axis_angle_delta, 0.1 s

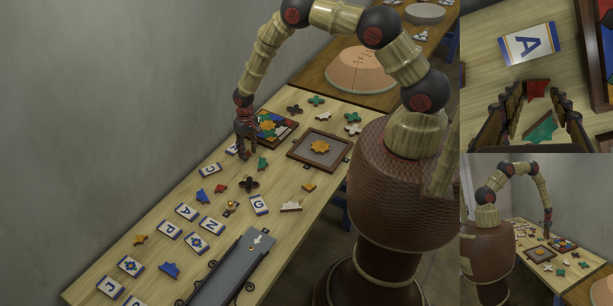R 606 -150 872, -1 0 -100, -58 -81 0, 47. Base. Camera 252 1015 1963, 26 -70 -67, -96 -28 -8

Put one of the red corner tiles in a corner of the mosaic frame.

position: 0.0 0.0 0.0; gripper: 2.4
